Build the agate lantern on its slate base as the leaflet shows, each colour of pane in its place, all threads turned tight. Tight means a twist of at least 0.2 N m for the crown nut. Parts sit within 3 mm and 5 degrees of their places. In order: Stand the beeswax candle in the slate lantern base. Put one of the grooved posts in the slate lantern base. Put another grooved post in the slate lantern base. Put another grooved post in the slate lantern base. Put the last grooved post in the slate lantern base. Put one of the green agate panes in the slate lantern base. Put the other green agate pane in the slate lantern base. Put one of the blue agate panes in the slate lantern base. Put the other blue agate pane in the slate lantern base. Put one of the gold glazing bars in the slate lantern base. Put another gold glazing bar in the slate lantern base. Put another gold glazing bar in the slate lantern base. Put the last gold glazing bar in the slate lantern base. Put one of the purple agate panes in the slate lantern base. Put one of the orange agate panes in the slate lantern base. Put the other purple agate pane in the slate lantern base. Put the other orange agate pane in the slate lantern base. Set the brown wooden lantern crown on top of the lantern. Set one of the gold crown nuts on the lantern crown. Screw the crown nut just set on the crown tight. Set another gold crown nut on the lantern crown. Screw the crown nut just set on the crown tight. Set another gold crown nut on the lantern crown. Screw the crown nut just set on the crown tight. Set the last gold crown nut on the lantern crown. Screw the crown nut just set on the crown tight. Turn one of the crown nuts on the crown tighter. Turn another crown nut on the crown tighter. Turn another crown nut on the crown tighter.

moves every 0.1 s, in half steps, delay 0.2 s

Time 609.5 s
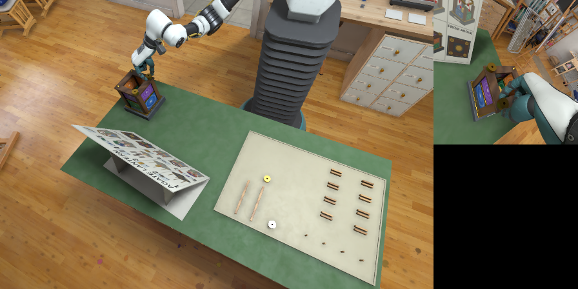C562 R420663421500600502405500469006t507532625i523562626m507545569r490542562l479540556e486648488

Rt510513496
Rt504500500i497500500
Rt502497500i498502500
Rt501495500i499504500
Rt498496499i501503499
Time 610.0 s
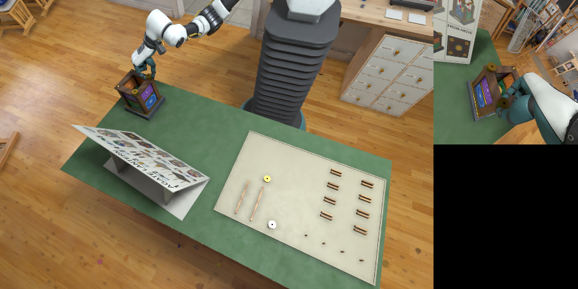C562 R420663421500600502405500469011t516529625i515565626m507545569r490542562l479540556e486648488

Rt492499500i508501500
Rt486503500i513497500
Rt484507500i514493500
Rt491509499i509492499
Rt500510499i501491498
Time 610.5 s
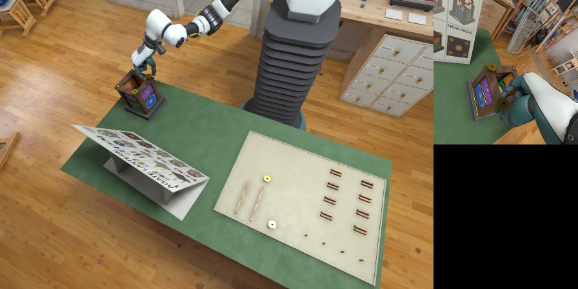C562 R420663421500600502405500469014t506527625i525566626m507545569r490542562l479540556e486648488

Rt508512499i495488497
Rt510512499i493488497
Rt510508500i494491498
Rt510507499i494491497
R502498501t511507498i494491496
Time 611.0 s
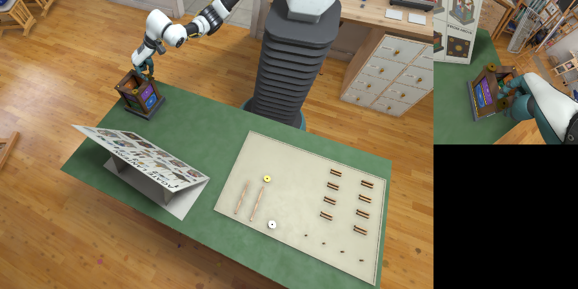C562 R420663421500600502405500469002t503535625i529558626m507545569r490542562l479540556e486648488

Rt512508498i494491496
Rt513509497i494491496
Rt513511497i494490496
Rt512512496i494489496
Rt511513496
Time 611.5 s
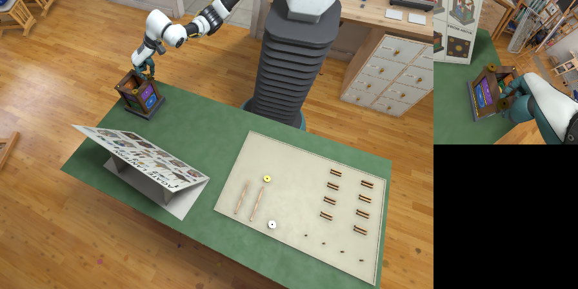C562 R420663421500600502405500469007t508531625i523562626m507545569r490542562l479540556e486648488

hold
Rt503499500i498502500
Rt502496500i499505500
Rt500496500
Rt494497500i504503500
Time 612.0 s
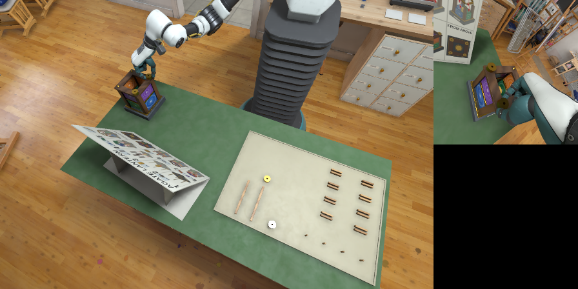C562 R420663421500600502405500469012t516528625i515565626m507545569r490542562l479540556e486648488

Rt488501500i511499500
Rt484506500i515494500
Rt488508500i512492500
Rt496510499i504491499
Rt505512499i496489498
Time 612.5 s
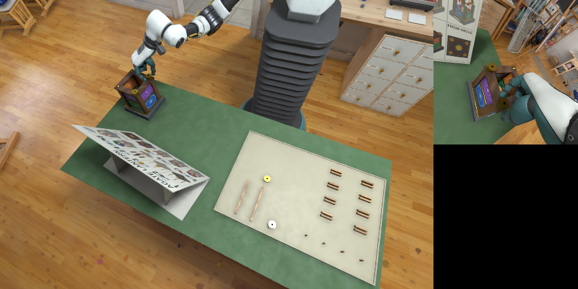C562 R420664421500600502405501469012t503528625i528565626m507545569r490542562l479540556e486648488

Rt510513498i493487496
Rt511508499i494491497
hold
Rt511508499i494491497
Rt512508498i494491496
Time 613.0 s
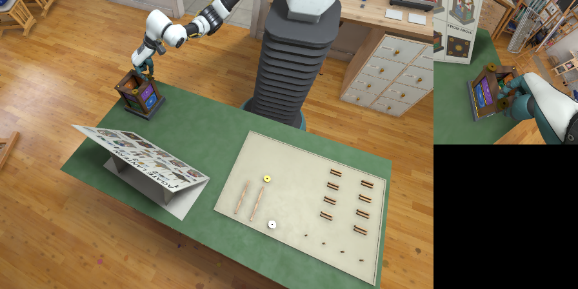C562 R420664421500600502405500469002t503535625i528558626m507545569r490542562l479540556e486648488

Rt512509497i493491496
Rt513510497i494490496
R503496503t512512496i494489496
Rt511513496
Rt509514496i497488496
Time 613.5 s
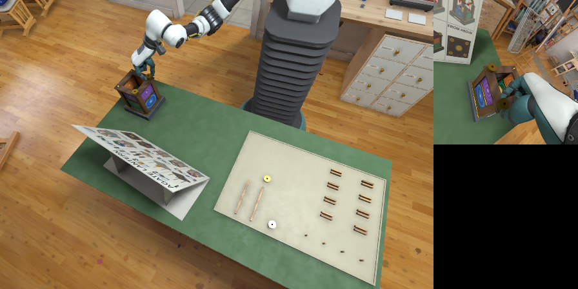C562 R420664421500600502405500469009t509530625i521562626m507545569r490542562l479540556e486648488

Rt504500500i497501500
Rt502497500i498504500
Rt501496500i499505500
Rt497497499i502503499
Rt491499500i509500500
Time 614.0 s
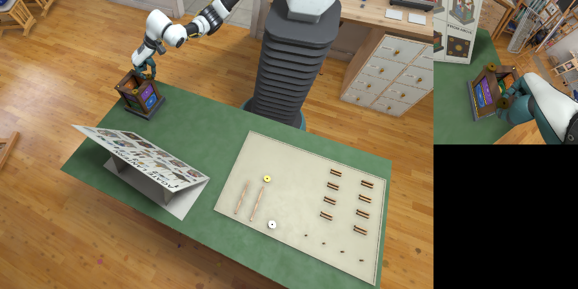C562 R420664421500600502405500469013t516528625i515566626m507545569r490542562l479540556e486648488

Rt485504500i514496500
Rt485507500i514493500
Rt492509499i507492499
Rt502511499i500490498
Rt509513499i494488497
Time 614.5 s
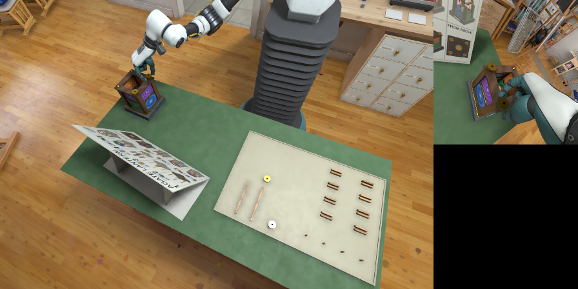C562 R420664421500600502405500469009t501530625i530563626m507545569r490542562l479540556e486648488

Rt510512499i493488497
Rt511507499i494491497
hold
Rt512507498i495491496
Rt512508498i494491496
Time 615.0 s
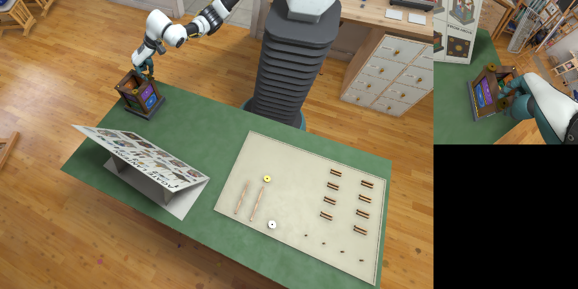C562 R420663421500600502405500469002t503535625i527559626m507545569r490542562l479540556e486648488

Rt512509497i493491496
Rt512511497i493490496
Rt511512496i494489496
Rt510513496
hold
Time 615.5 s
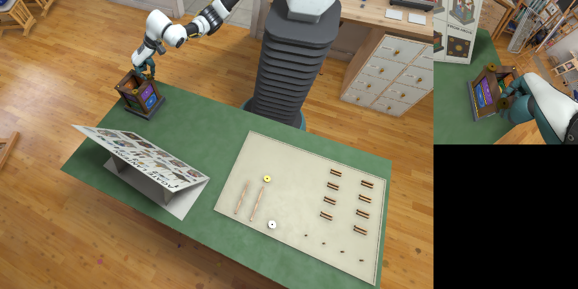C562 R420664421500600502405500469009t510530625i519563626m507545569r490542562l479540556e486648488

Rt503498500i498502500
Rt502495500i499505500
Rt499496500i500504500
Rt493498500i506502500
Rt487502500i512498500
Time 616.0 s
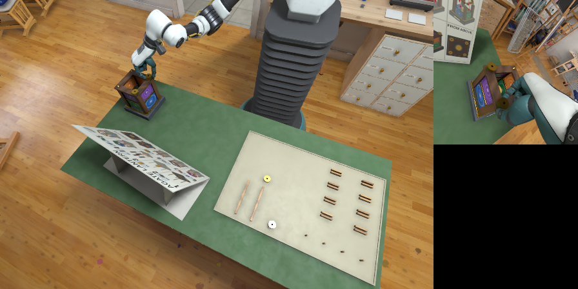C562 R420664421500600502405500469014t517527625i515567626m507545569r490542562l479540556e486648488

Rt484506500i514494500
Rt489508500i510492500
Rt498510499i503491499
Rt507513499i496488498
Rt510513498i493487496
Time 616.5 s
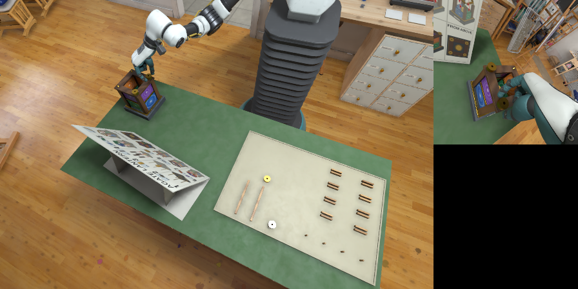C562 R420664421500600502405500469007t499531625i530562626m507545569r490542562l479540556e486648488

Rt511508499i494490497
Rt511507499
Ri494491496
Rt512508498i494491496
Rt512509497i493491496
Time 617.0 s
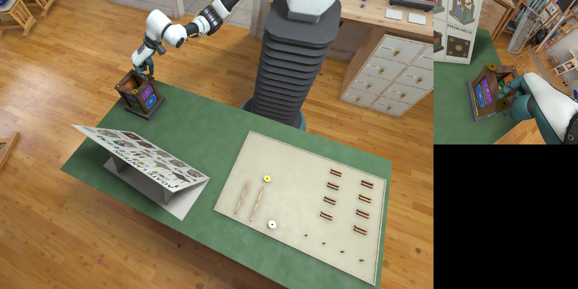C562 R420664421500600502405500469003t504534625i528559626m507545569r490542562l479540556e486648488

Rt513510497i494490496
Rt512511496i494489496
Rt511513496i495488496
hold
Rt503499500i497501500
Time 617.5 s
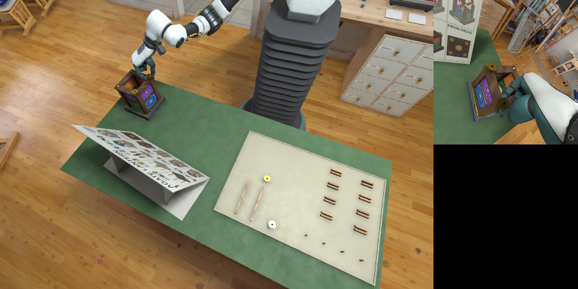C562 R420664421500600502405500469009t512530625i519563626m507545569r490542562l479540556e486648488

Rt502496500i499504500
Rt501496500
Rt496497499i504503499
Rt489500500i510500500
Rt484505500i514496500
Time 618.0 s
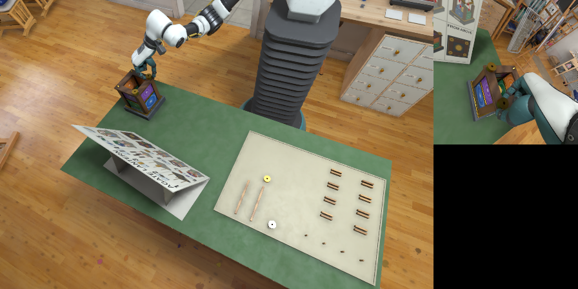C562 R420664421500600502405500469015t517526625i515567626m507545569r490542562l479540556e486648488

Rt486507500i513493500
Rt494509499i506491499
Rt504511499i498489498
Rt509513499i493487497
Rt511508500
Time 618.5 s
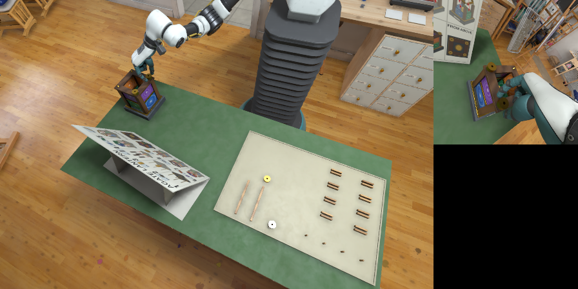C562 R420664421500600502405500469005t500533625i531560625m507545569r490542562l479540556e486648488

Ri494491497
Rt511508499
Rt511508498i494491496
Rt512509497i493491496
Rt513509497i493490496
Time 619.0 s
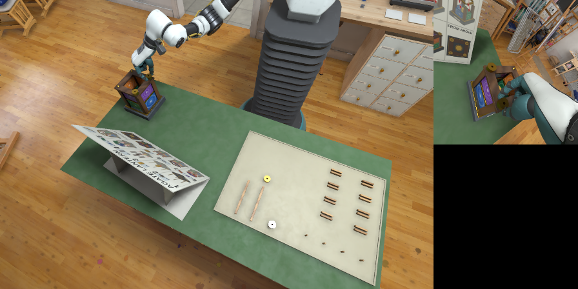C562 R420663421500600502405500469003t504534625i527560626m507545569r490542562l479540556e486648488

Rt512511496i493489495
Rt511512496i495488496
Rt509514496
Rt505500500i498500500
Rt503497500i499503500
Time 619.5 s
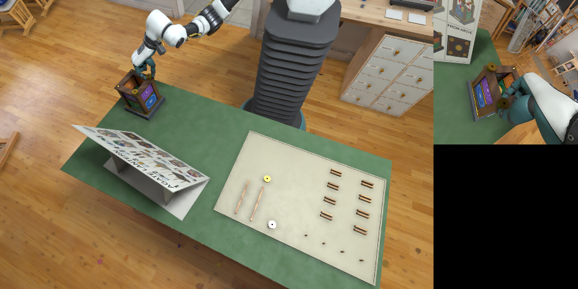C562 R420664421500600502405500469010t513529625i516564626m507545569r490542562l479540556e486648488

Rt502495500i499504500
Rt498496499i501503499
Rt491499500i507501500
Rt485504500i513497500
Rt484507500i514494500
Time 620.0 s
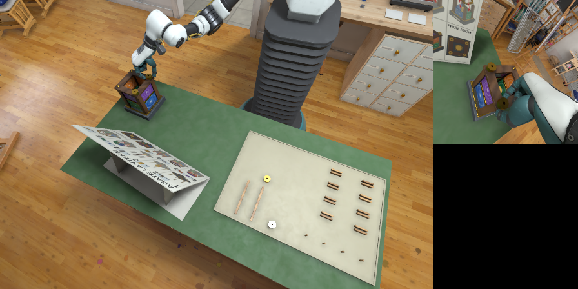C562 R420664421500600502405500469016t516525625i516568626m507545569r490542562l479540556e486648488

Rt491509500i509492500
Rt500510499i501491498
Rt508513499i495488497
Rt510513498i493487496
Rt511507499i494490497
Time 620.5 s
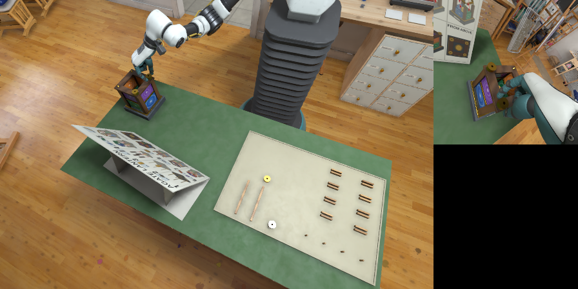C562 R420664421500600502405500469002t501535625i530559625m507545569r490542562l479540556e486648488

Rt511507499i495491497
Rt511507498i494491496
Rt512508498i494491496
Rt512509497i493491496
Rt512510497i493490496
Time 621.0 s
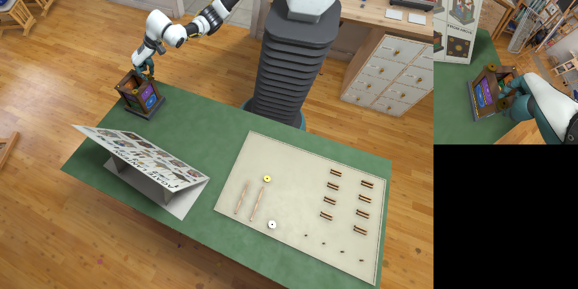C562 R420664421500600502405500469004t505533625i526560626m507545569r490542562l479540556e486648488

Rt512512496i494489496
hold
Rt509514496
Rt503499500i498502500
Rt502496500i498504500
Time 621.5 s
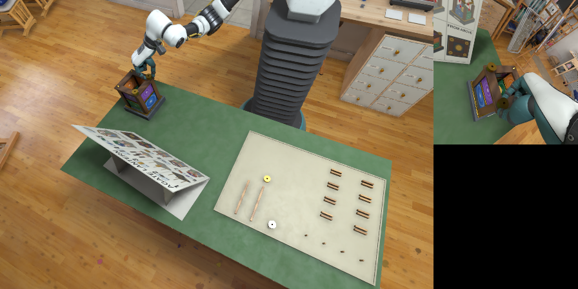C562 R420664421500600502405500469010t514529625i516564626m507545569r490542562l479540556e486648488

Rt500495500i499504500
Rt495497500i505502500
Rt487501500i511499500
Rt484506500i515495500
Rt487508500i511493500
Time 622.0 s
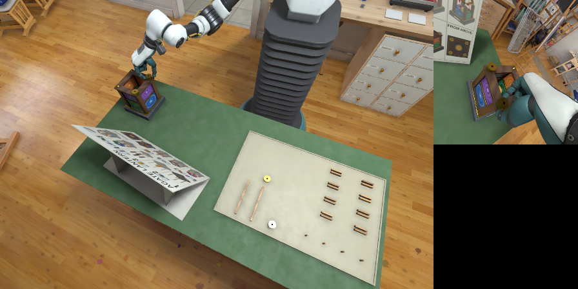C562 R420664421500600502405500469016t514525625i518568626m507545569r490542562l479540556e486648488

Rt496510499i504491499
Rt505512499i497489498
Rt510513498i493487496
Rt511508499i494490497
Rt511507499
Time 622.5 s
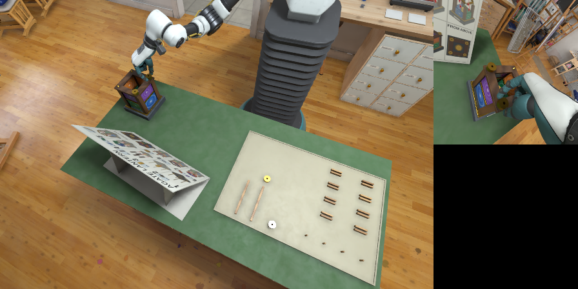C562 R420664421500600502405500469001t502535625i529559626m507545569r490542562l479540556e486648488

Rt511507499i494491497
Rt512508498i494491496
Rt512509498i493491496
Rt513510497i494490496
Rt512511496i494489496
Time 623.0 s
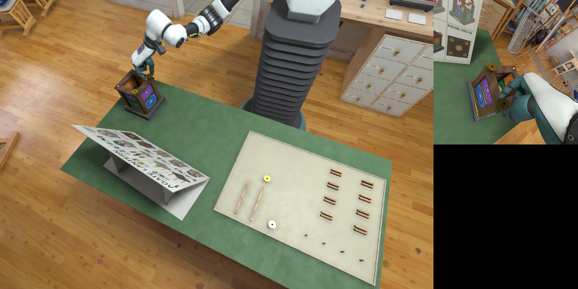C562 R420664421500600502405500469005t505533625i525561626m507545569r490542562l479540556e486648488

Rt511512496i495488496
Rt509513496
Rt504500500i498501500
R504496501t502497500i499504500
Rt501496500i500505500
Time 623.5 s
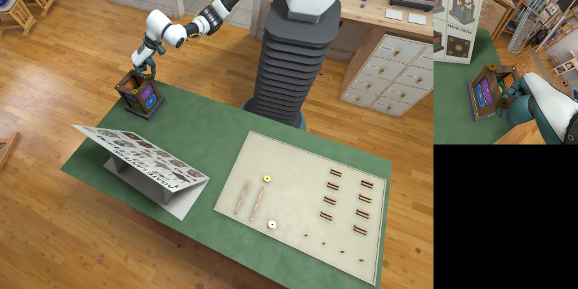C562 R420664421500600502405500469010t516529625i515564626m507545569r490542562l479540556e486648488

Rt497497499i503503499
Rt490499500i509500500
Rt484504500i513496500
Rt485507500i514493500
Rt492509499i507492499
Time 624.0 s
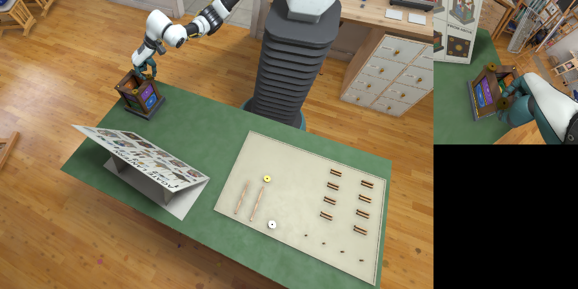C562 R420664421500600502405500469016t511526625i521568626m507545569r490542562l479540556e486648488

Rt502511499i499490498
Rt509513499i494487497
Rt510512499i493487497
Rt511507499i495491497
Rt511507499i494491497
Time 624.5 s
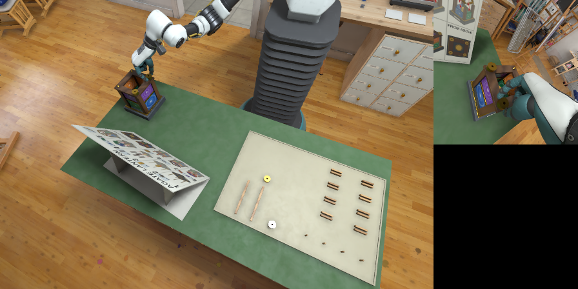C562 R420664421500600502405500469001t502535625i529558625m507545569r490542562l479540556e486648488

Rt512507498i494491496
Rt512508498i493491496
Rt512509497i493491496
Rt512511497i493490496
Rt512512496i495488496
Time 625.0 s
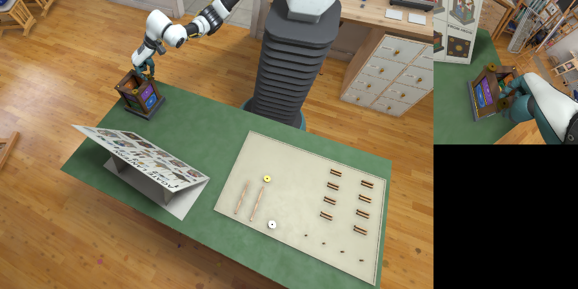C562 R420664421500600502405500469006t506532625i524561626m507545569r490542562l479540556e486648488

Ri497487496
Rt508514496i499487496
Rt502509497i500491497
Rt501500499i500500499
Rt500495500i499505500
